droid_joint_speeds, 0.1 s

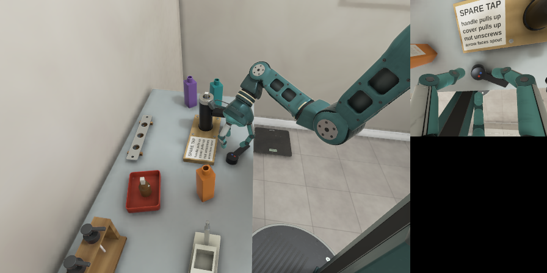R joints 11 8 89 49 -100 89, 423 40 98, 1 15 -99, -4 -99 -15, 60, tips 0 -38 152, 33 19 153, -33 19 152. Torso joints 820. Base. Camera 90 520 713, 48 -50 -72, -71 -70 1

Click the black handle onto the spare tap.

[0.01, -0.01, -0.35, -0.02, 0.03, -0.46, 0.59, 0.000, 0.000, 0.000, 0.000, 0.000, 0.000, 0.000, 0.000, 0.000, 0.000, 0.000, 0.000, 0.00]
